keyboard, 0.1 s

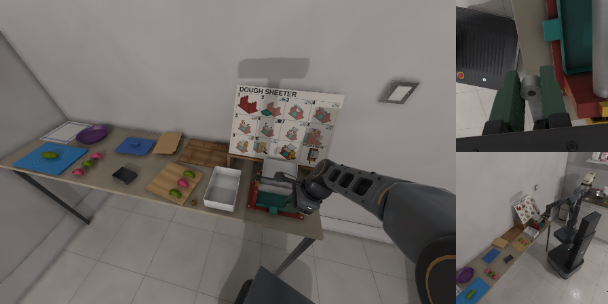R 219 531 286, -29 95 6, 22 1 98, 19. Base. Head 33 44. Camera 669, 0 69 72, 100 0 0

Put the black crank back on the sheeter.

> d14 r1 s1 i1 j4 x19
